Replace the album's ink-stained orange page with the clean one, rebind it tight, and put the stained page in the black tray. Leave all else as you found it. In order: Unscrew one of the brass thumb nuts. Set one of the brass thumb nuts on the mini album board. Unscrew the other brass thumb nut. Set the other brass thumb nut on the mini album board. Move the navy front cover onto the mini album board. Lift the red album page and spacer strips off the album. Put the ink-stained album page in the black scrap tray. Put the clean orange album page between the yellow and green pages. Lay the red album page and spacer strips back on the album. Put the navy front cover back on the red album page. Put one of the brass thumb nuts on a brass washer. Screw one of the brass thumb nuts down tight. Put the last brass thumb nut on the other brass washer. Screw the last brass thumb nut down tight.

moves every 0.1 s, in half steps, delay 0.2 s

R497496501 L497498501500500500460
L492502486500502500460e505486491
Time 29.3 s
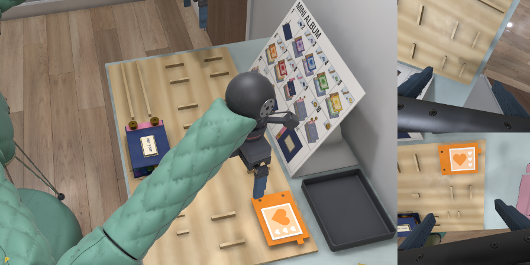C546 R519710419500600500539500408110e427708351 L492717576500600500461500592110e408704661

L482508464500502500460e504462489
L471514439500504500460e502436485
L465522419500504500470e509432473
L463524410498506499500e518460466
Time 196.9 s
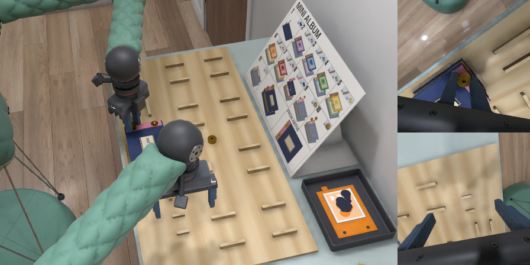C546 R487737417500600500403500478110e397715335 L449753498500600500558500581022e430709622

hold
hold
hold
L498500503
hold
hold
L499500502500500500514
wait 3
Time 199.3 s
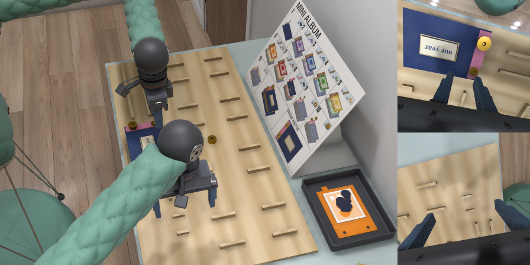C546 R487737417500600500403500477110e397714336 L469747497499600500467500594036e432703617

L579498496499402497500
L579498496499402497500
L577498495499402497500
L569506494501402498500
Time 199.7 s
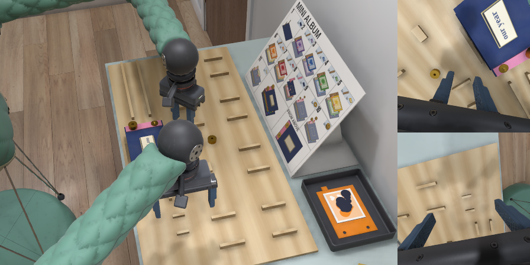C546 R487737417500600500403500477110e397714336 L486746496499600500413499548036e433700610

L556516496501406498500
L533528499501418498500
L512532500499440497500
L500520500499468497500
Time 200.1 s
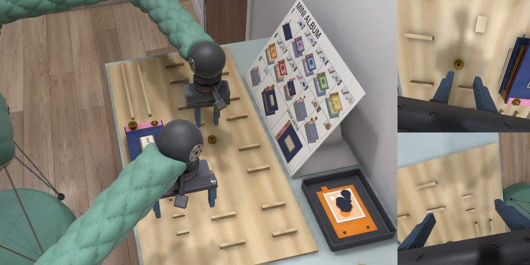C546 R487737417500600500403500477110e397714336 L501749494499600501402499479036e435700602

L497506501498490499500
L497498501
L497498501500500500500
L497500501
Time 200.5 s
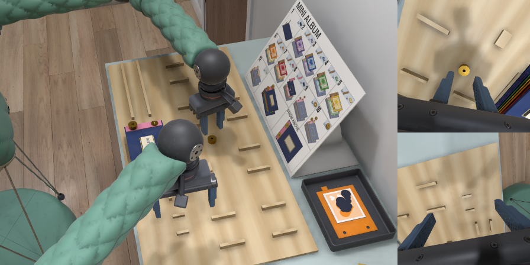C546 R487737417500600500403500477110e397714336 L503753494500600500412500452036e436701602

L497520501
L497540501
L497546501
L497540501
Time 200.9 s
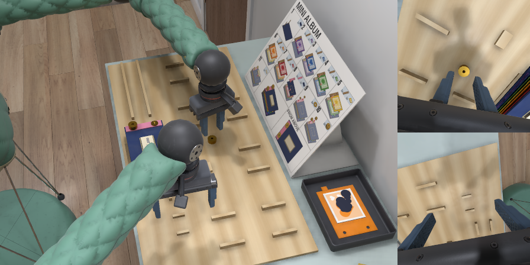C546 R487737417500600500403500477110e397714336 L503755494500600500412500452036e436703602

L497524501
hold
hold
hold
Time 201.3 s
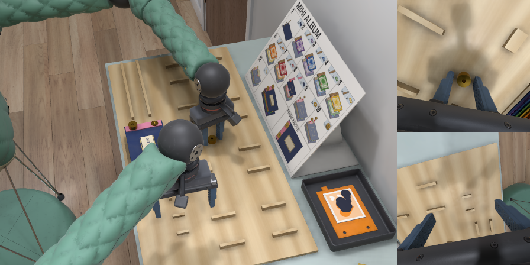C546 R487737417500600500403500477110e397714336 L503764494500600500412500452036e436707602

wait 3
L497494501
hold
L497496501
hold
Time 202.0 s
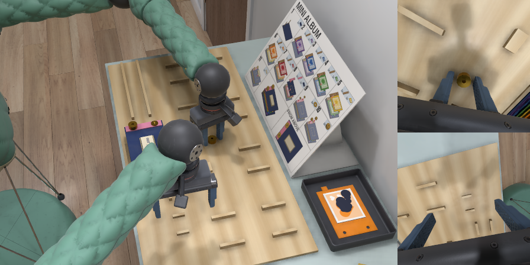C546 R487737417500600500403500477110e397714336 L503764494500600500412500452036e436707602

hold
L497496501500500500464
hold
hold
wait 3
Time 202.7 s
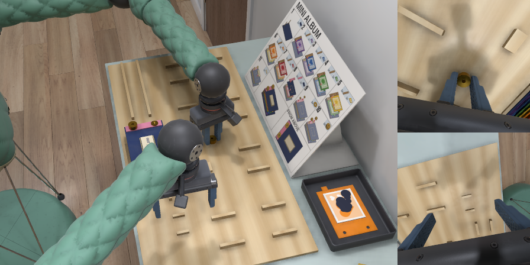C546 R487737417500600500403500477110e397714336 L503764494500600500412500452023e436707602

L497492501
L497486501
L497472501500486500500
L499454502500460500500
L496438502500436500500
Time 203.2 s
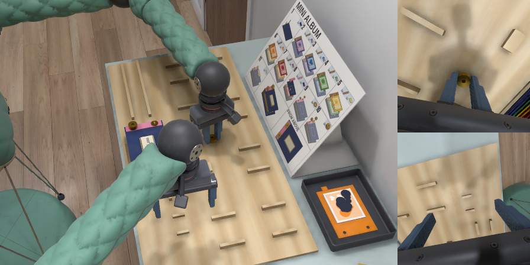C546 R487737417500600500403500477110e397714336 L503762494500600500413500451023e436706602

L495430501501422498500
L483434501501410498500
L465448505500406500500
L448462509500402500500e487444513
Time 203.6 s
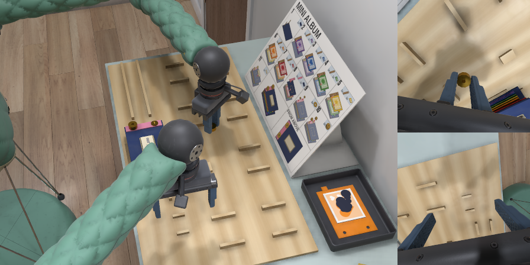C546 R487737417500600500403500477110e397714336 L503750494500600500446500416023e435699602

L431480510500402500500e481432524
L419490510499404502500e483448525
L417496511499404502500
L417498511499404502500
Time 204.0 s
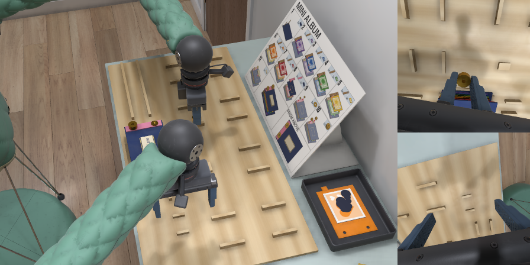C546 R487737417500600500403500477110e397715336 L493744496501600500506500400023e432687607

L417498511500402500500
L417498511500406500500
L427496510499418502500
L439496508499430502500
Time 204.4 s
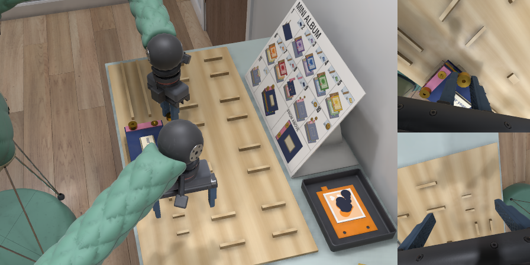C546 R487737417500600500403500477110e397715336 L476744498501600500570499429023e427678615

L463496504501456503500
L485498502
L496498502500496500500
hold
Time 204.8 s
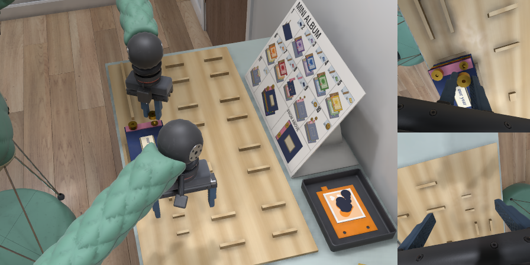C546 R487737417500600500403500477110e397715336 L464744499500600500596500471023e424671618

hold
L498508508500482500500
L499520513500462500500
L501526514500462500500
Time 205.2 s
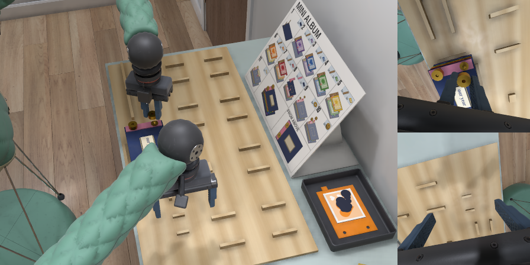C546 R487737417500600500403500477110e397715336 L463744499500600500596500474023e424671618

L501522510500472500500
L499520506500484500500
L497514501
L497506501
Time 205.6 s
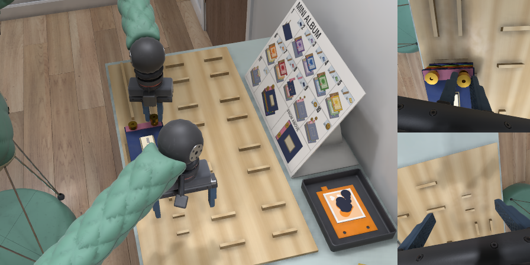C546 R487737417500600500403500477110e397715336 L464750502500600500600500498023e424671619

hold
hold
L497498501500546500500
L497498501500594500500
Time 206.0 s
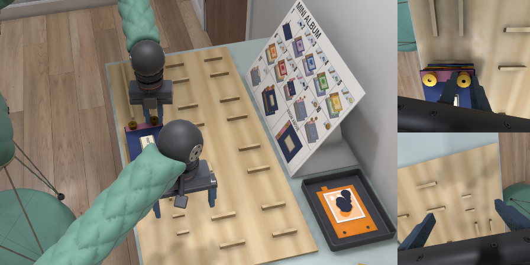C546 R487737417500600500403500477110e397715336 L464752502500600500600500499023e424672619

L497498501500612500500
L497498501498614499500
L497498501498612499500
L497498501500612500500
